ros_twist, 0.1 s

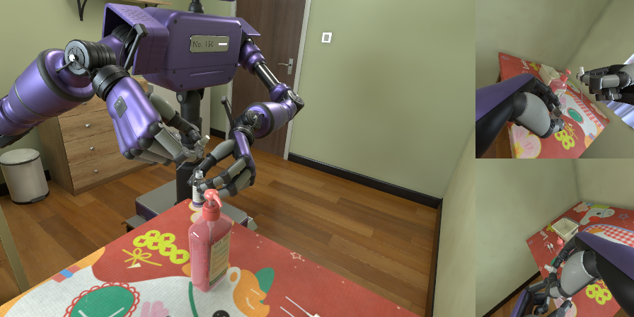R 622 -573 276, 45 68 -58, 69 -67 -26, 5, tips 30 59 195, 31 102 198, 11 79 109, -18 74 98, -39 73 89. L 590 -537 145, -25 -89 -39, -96 27 0, 33, tips 26 -52 217, 41 -110 219, 11 -112 219, -17 -74 101, -38 -72 92. Camera 1062 -1044 553, -51 75 -42, 81 59 6

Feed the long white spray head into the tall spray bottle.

right_twist: {linear: {x: -0.029, y: 0.029, z: 0.029}, angular: {x: 0.44, y: -0.50, z: 0.36}}
right_gripper: {position: 0.000}
right_thumb: {thumb_x: 0.000, thumb_y: 0.000, thumb_z: 0.000}
right_index: {index_x: 0.000, index_y: 0.000, index_z: 0.000}
right_middle: {middle_x: 0.000, middle_y: 0.000, middle_z: 0.000}
right_ring: {ring_x: 0.000, ring_y: 0.000, ring_z: 0.000}
right_little: {little_x: 0.000, little_y: 0.000, little_z: 0.000}
left_twist: {linear: {x: 0.000, y: 0.000, z: 0.000}, angular: {x: 0.00, y: 0.00, z: 0.00}}
left_gripper: {position: 0.017}
left_thumb: {thumb_x: 0.000, thumb_y: 0.000, thumb_z: 0.000}
left_index: {index_x: 0.000, index_y: 0.000, index_z: 0.000}
left_middle: {middle_x: 0.000, middle_y: 0.000, middle_z: 0.000}
left_ring: {ring_x: 0.000, ring_y: 0.000, ring_z: 0.000}
left_little: {little_x: 0.000, little_y: 0.000, little_z: 0.000}
